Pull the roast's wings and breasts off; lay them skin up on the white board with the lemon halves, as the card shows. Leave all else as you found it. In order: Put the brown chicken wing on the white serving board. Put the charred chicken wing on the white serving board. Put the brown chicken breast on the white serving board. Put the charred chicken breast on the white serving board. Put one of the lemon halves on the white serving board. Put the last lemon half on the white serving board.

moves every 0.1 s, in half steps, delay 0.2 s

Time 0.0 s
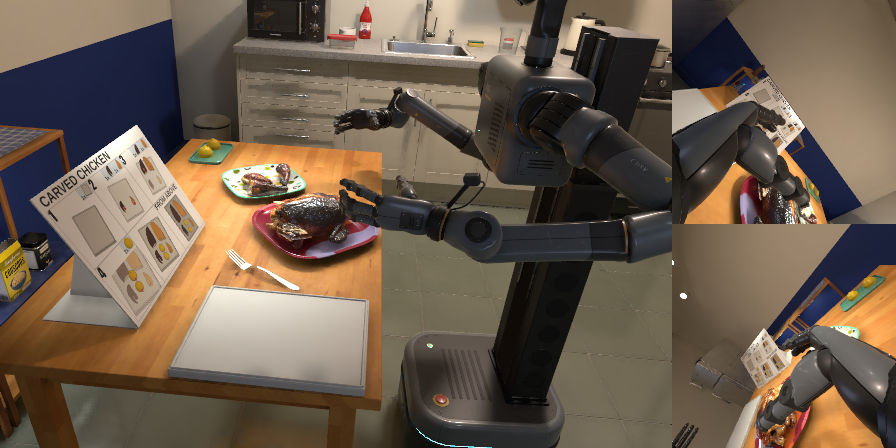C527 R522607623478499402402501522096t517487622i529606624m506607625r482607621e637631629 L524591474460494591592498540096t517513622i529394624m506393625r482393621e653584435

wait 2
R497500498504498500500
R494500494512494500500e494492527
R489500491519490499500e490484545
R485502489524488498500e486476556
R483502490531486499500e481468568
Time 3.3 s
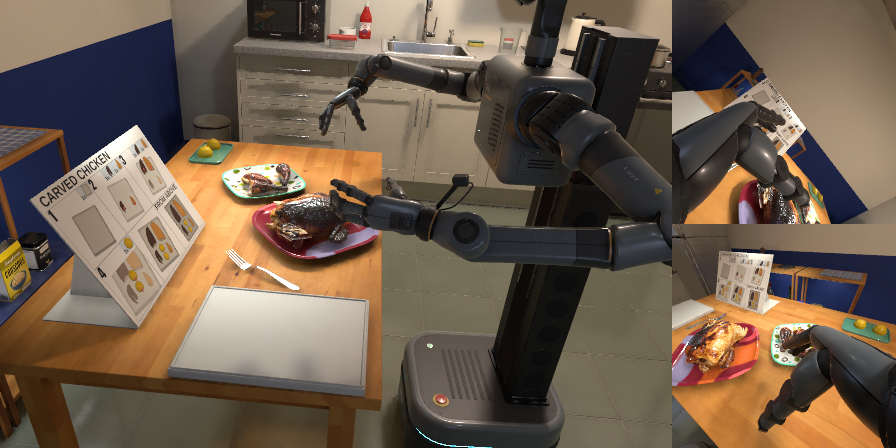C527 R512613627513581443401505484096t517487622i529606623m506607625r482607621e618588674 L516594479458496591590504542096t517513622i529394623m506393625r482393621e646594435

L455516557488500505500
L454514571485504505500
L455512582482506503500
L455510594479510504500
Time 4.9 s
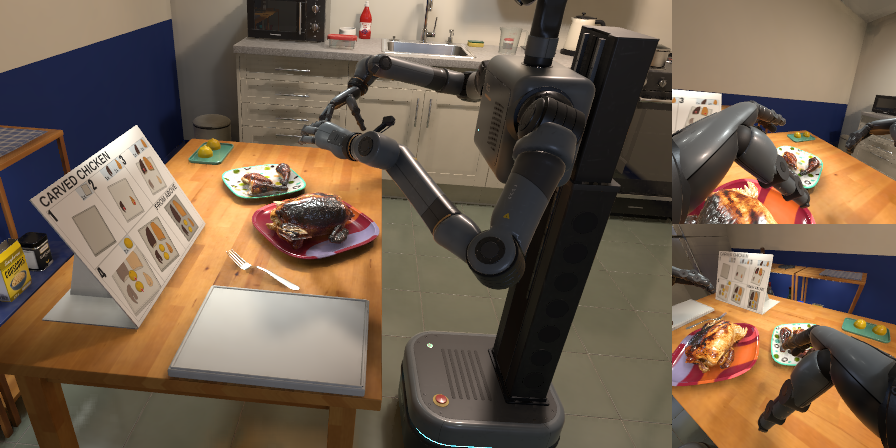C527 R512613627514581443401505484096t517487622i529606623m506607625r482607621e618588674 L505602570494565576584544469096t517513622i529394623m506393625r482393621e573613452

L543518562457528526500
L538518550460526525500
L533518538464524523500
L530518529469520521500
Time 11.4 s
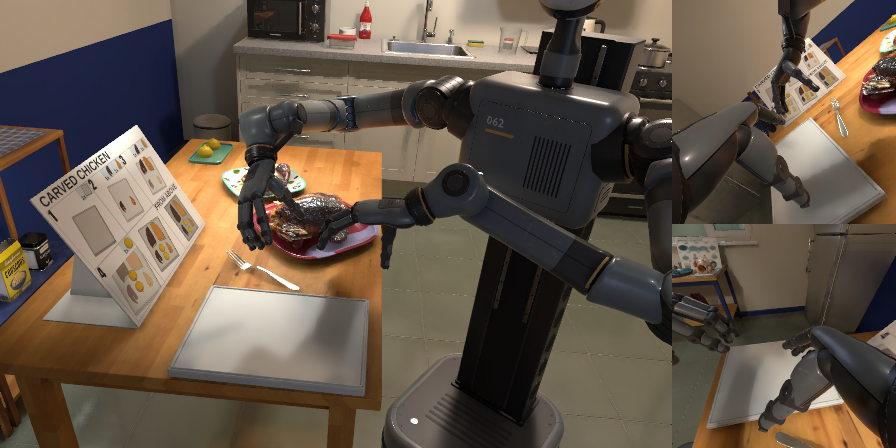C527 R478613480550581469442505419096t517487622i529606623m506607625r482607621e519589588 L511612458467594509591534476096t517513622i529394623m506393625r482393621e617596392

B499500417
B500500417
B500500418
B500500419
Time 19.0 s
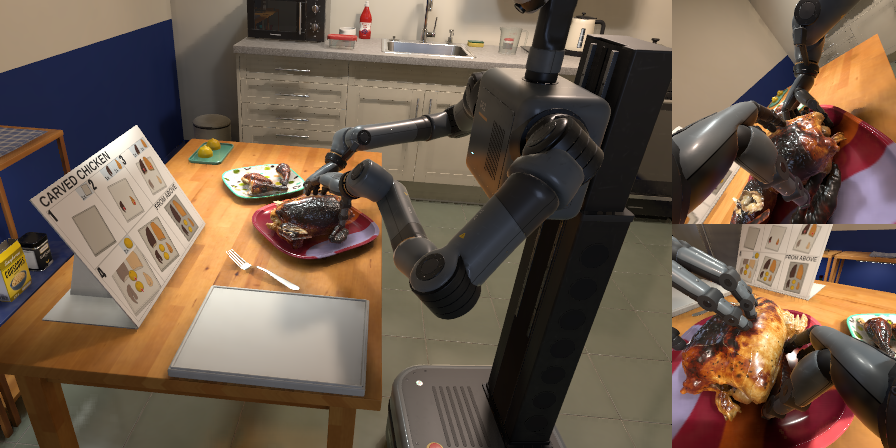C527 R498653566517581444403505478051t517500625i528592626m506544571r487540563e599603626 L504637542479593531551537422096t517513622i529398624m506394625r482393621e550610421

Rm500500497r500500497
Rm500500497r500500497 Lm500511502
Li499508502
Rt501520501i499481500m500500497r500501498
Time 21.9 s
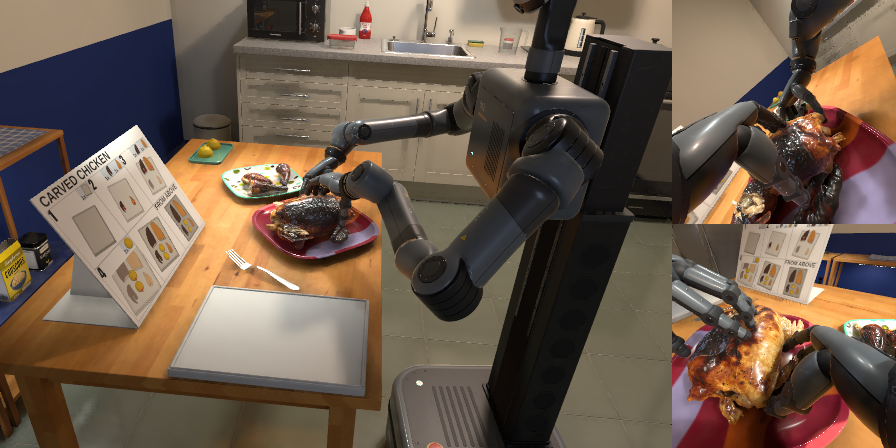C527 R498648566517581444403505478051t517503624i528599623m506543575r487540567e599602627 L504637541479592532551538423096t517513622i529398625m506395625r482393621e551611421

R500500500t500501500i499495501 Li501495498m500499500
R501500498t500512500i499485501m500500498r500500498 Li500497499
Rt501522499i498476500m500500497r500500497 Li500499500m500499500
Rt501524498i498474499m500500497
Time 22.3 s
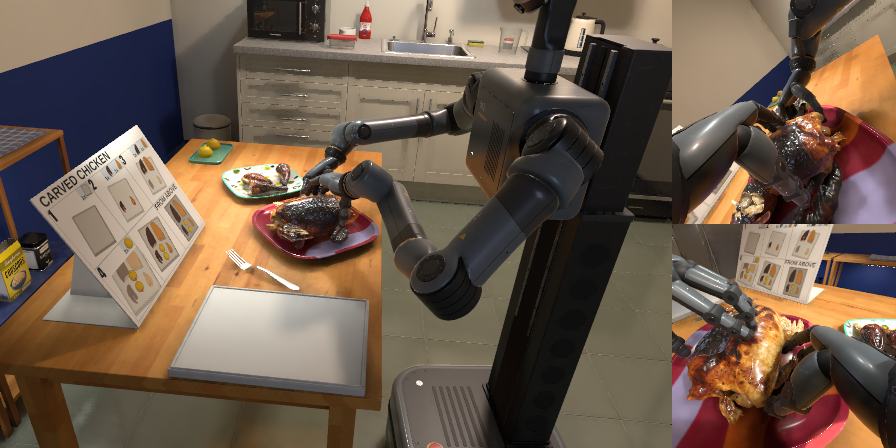C527 R498648566517581444403505478044t517506624i528591625m506544574r487540566e599602627 L504637541479593531551538423096t517513622i529395624m506393625r482393621e551610421

Rt500489500i501507500m500500502r500500502
R501500498i501518500
Ri502521499 Lm500500499
Ri501512498
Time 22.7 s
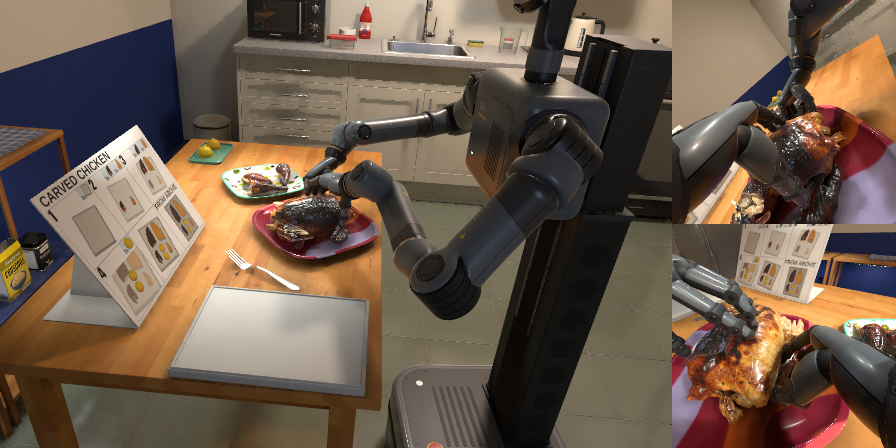C527 R498648566517581444403505478037t517510624i527585626m506543574r487540566e599602627 L504637542479593531551537423096t517513622i529394624m506393625r482393621e551610421

hold
R501500498
Ri500500501
Ri500498501 Lm500501501
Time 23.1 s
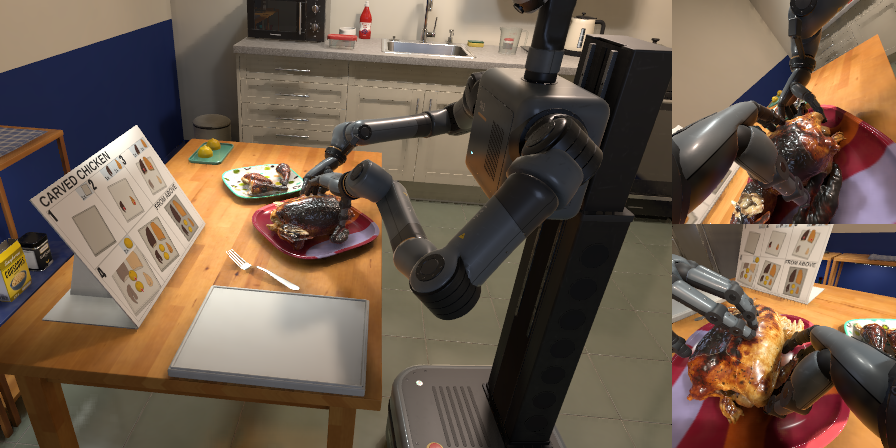C527 R498649566517581444403505478049t517503624i528596624m506544575r487540567e599602627 L504637542480593531551537422096t517513622i529394624m506392624r482393621e551610421

Ri500497501
Ri499496500
R501500498i499495500
R500498500t500491499i500504500
R498498503t500484498i501510500
R497498510t501481496i502514498
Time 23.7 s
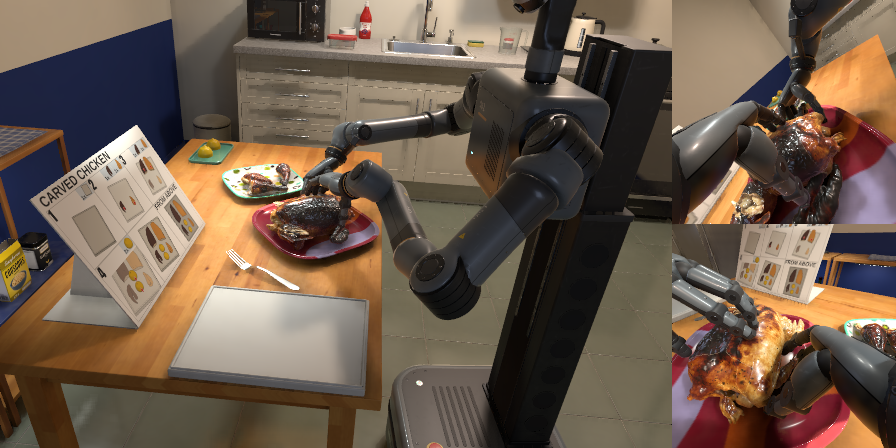C527 R498648566517581444403505478050t517502624i528593625m506544575r487540567e599602627 L504637542479593531551537423096t517513622i529394624m506393625r482393621e551610421

R494494518t500491498i501514496
R492490526t500498500i500506498
R488482532i500500501
R489476535i500496502
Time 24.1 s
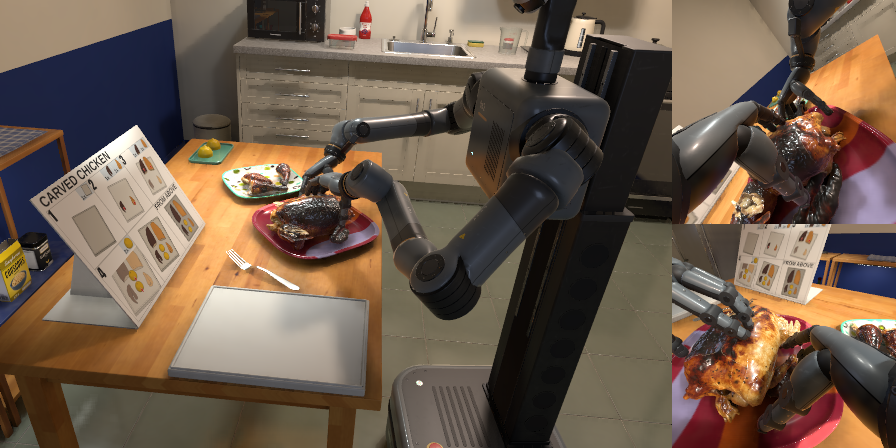C527 R497647570517581444403505478074t517486621i529609622m506544575r487540567e599601627 L504637542479593531551537423096t517513622i529394624m506393625r482393621e551610421

R488474537
R489478531
R491484523
R495490516
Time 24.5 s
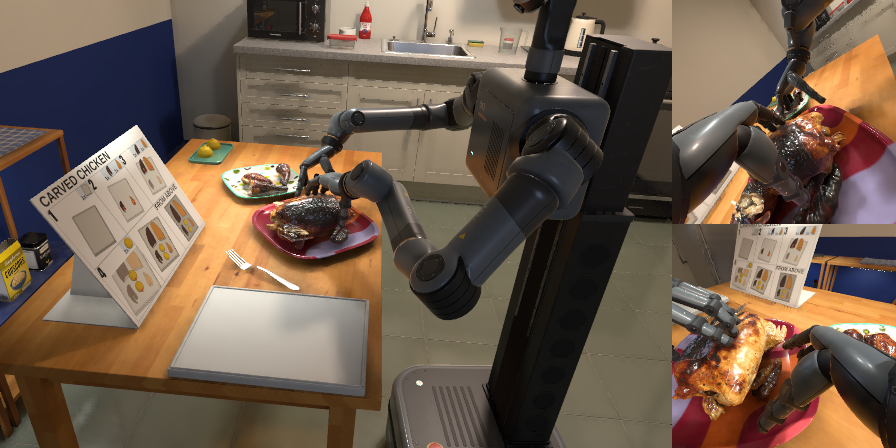C527 R494642577517581444403505478071t517487622i529605624m506544575r487540567e598598628 L504637542479593531551537423096t517513622i529394624m506393625r482393621e551610421

hold
Lm500502500
R500500500
hold
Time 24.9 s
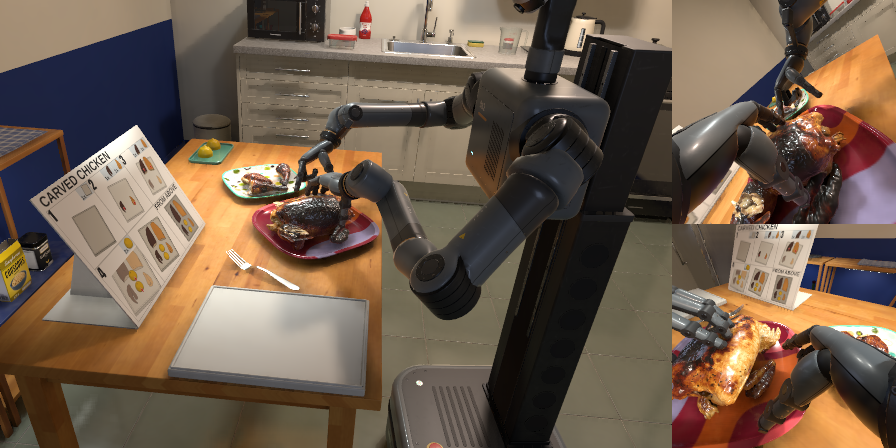C527 R494641579517581444403505477071t517487622i529605624m506544575r487540567e597598629 L504637542479593531551537423096t517513622i529394624m506393624r482393621e551610421

R499500497503502499500t500504501i500499500
R500504493506506501500t500510503i500493502m500500499r500500499
R497508485511512502500t500504501i500497501m500501500r500500499 Lm500501501
R496512475517518503500t500499500i500500501r500500501
R496516470520520505500r500500501
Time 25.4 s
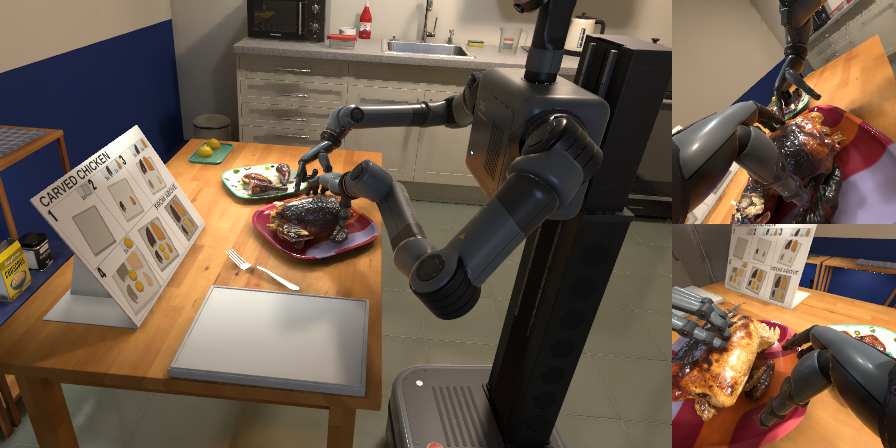C527 R493642578514583447402505482062t517494624i529601625m506544575r487540566e598597629 L504637542479593531551537423096t517513622i529394624m506393624r482393621e551610421

R498522471518518506500
R499526474511514504500m500499500
R500530477
R501532482 Lm500502500
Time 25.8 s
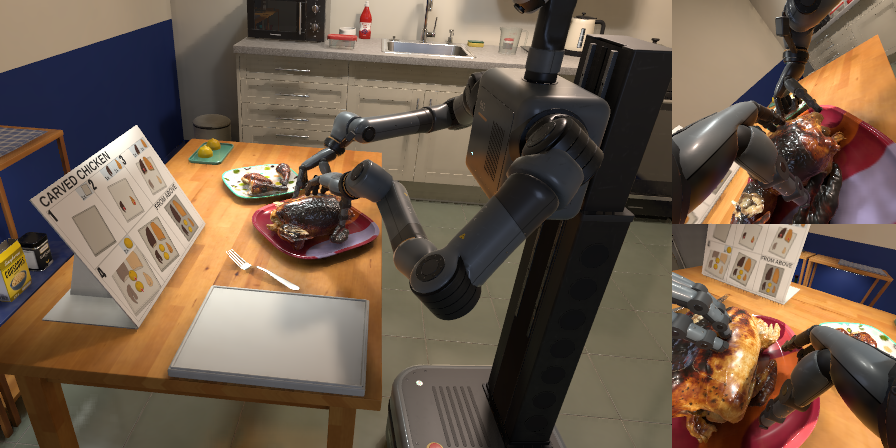C527 R493647572505590456400504496066t517490623i529601625m506544575r487540567e599600628 L504637542479593531551537423096t517513622i529394624m506393625r482393621e551610421

R502528489
R502518492
R501510494
R499506497
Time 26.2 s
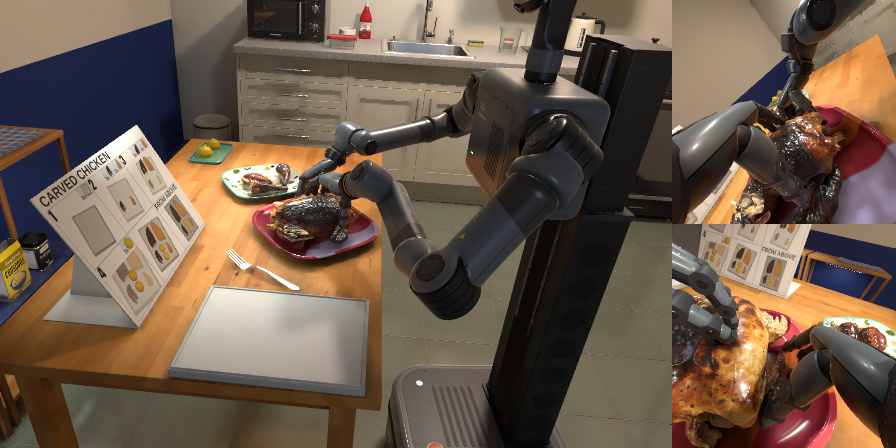C527 R493652569505590456400504496066t517490623i529601625m506543575r487540567e599603626 L504637542479593531551537423096t517513622i529394624m506393625r482393621e551610421

hold
hold
hold
Rt500504501i500496500
Rt500509501i499491500
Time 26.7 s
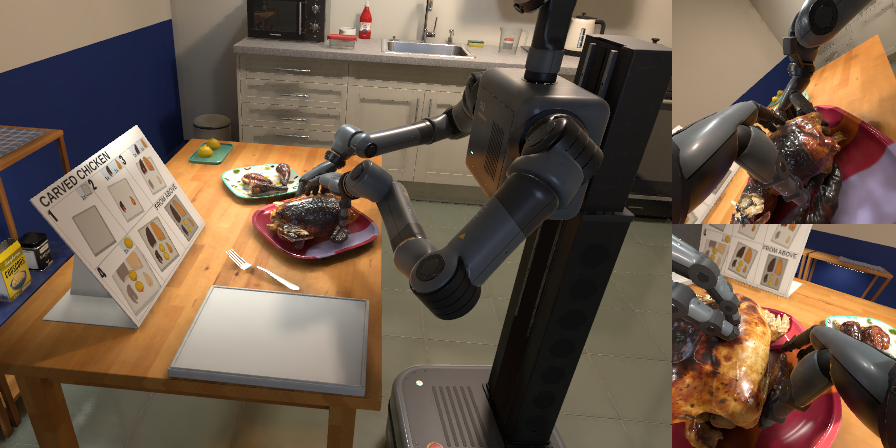C527 R493653569505590456400504496066t517490623i529601625m506543575r487540567e599604625 L504637542479593531551537423096t517513622i529394624m506393625r482393621e551610421

Rt500513501i499490500
Rt500505500
Rt500501500i500504500
Rt500505501i500499501m500500498r500500498
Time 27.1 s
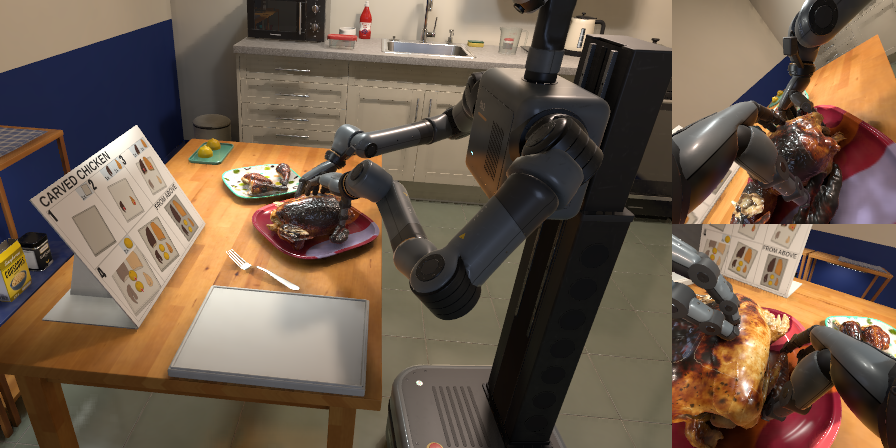C527 R493653569505590456400504496053t517498624i528593625m506543575r487540567e599604625 L504637542479593531551537423096t517513622i529394624m506393625r482393621e551610421

Rt500511502i499493502m500500497r500500497
Rt500514501i499488501m500500497r500500497
Rm500500497r500500497
Rm500500497r500500497
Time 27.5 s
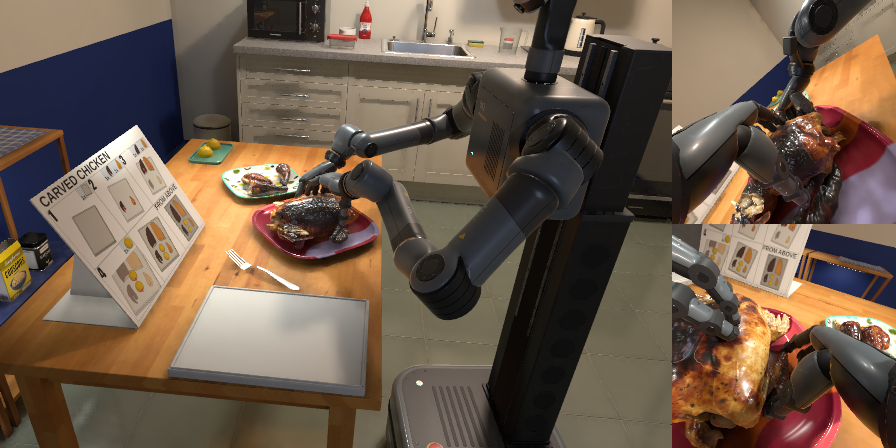C527 R493653569505590456400504496050t516501624i528593626m506544572r487540564e599604625 L504637542479593531551537423096t517513622i529394624m506393625r482393621e551610421

Rt501511501m500500497r500500497
Rm500500497r500500497
Rm500500497r500500497
hold
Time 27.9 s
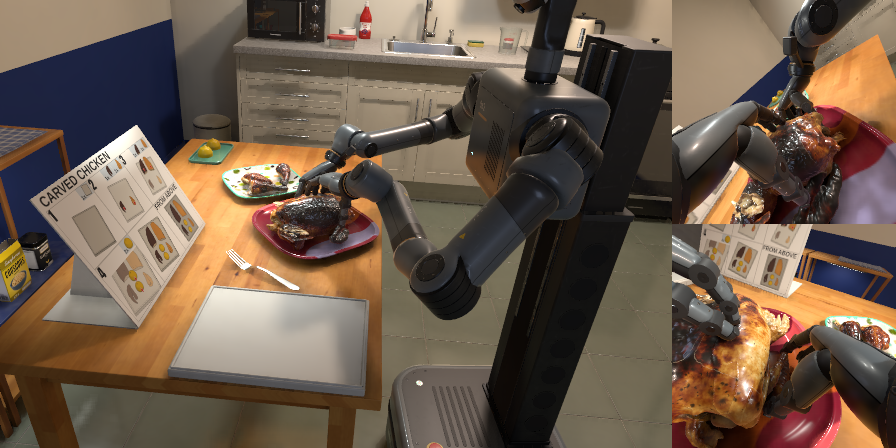C527 R493653569505590456400504496050t516501624i528592626m506544568r487540561e599604625 L504637542479593531551537423096t517513622i529394624m506393625r482393621e551610421

R501498503m500500497r500501498
R498496508
R496492511
R495490513i499491500m500501498r500501499
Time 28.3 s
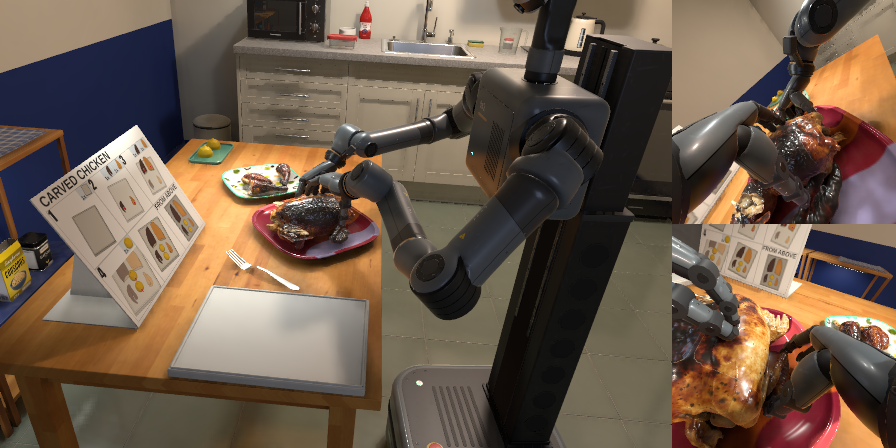C527 R492652570505590456400503496047t517503625i528591626m506544565r487541558e599603626 L504637542479593531551537423096t517513622i529394624m506393625r482393621e551610421

R496488514t501508500
R496480514t500506499i500495499r500501499
R496472511t500506499i500495499r500501499
R495470509t499491499i500507499m500499509r500498507
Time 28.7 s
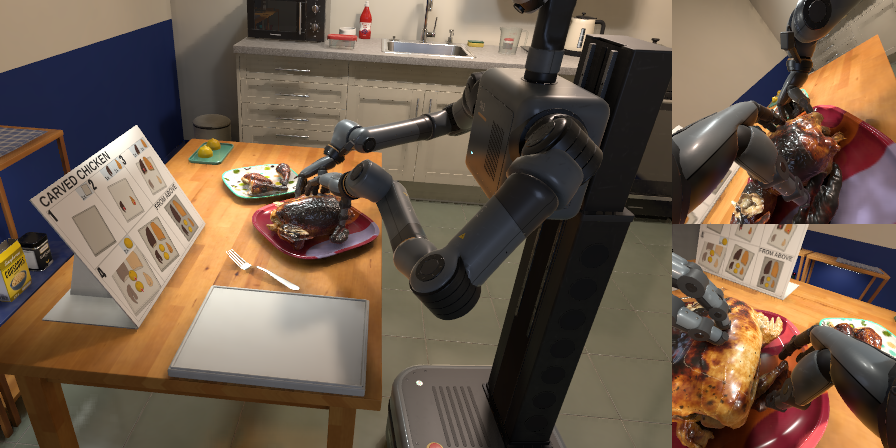C527 R492649573505590456400504496034t518513625i527582626m506545563r487542557e598601627 L504637542479593531551537423096t517513622i529394624m506393625r482393621e551610421

R497478505m500499508r500498507
hold
Rm500500505r500500505
R500500500m500500504 L500500500
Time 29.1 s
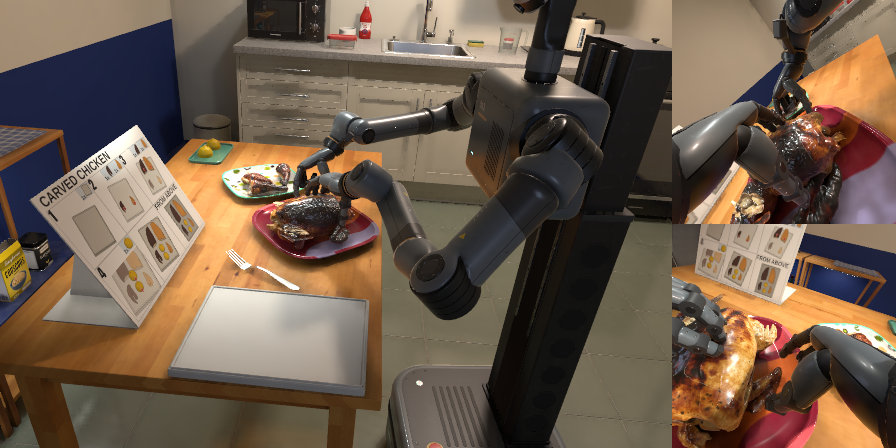C527 R491645574505590456400504496044t516505624i527588625m506544571r487541563e598599628 L504637542479593531551537423096t517513622i529394624m506393625r482393621e551610421

R499498502
R498496503
R499496502
hold
